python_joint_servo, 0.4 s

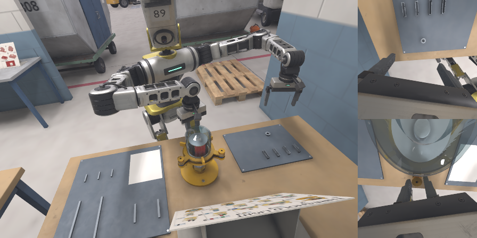R joints 104 30 -99 115 -80 83 -94, 365 -71 159, 0 0 -100, -6 -100 0, 31. L joints 111 60 -109 91 -79 89 -9, 466 347 179, 0 0 -100, -62 -79 0, 110. Torso joints 369. Base. Camera 850 -358 676, -71 33 -63, 49 87 -10
right.servo_j([1.816, 0.524, -1.722, 1.999, -1.391, 1.455, -1.636])
right.gripper.move(0.031)
left.servo_j([1.941, 1.049, -1.906, 1.592, -1.386, 1.558, -0.154])
left.gripper.move(0.110)
torso.move(0.369)
base.move(0.000, 0.000, 0.000)

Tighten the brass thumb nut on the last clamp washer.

right.servo_j([1.801, 0.522, -1.706, 1.997, -1.399, 1.472, -1.925])
right.gripper.move(0.003)
left.servo_j([1.940, 1.049, -1.907, 1.592, -1.386, 1.557, -0.154])
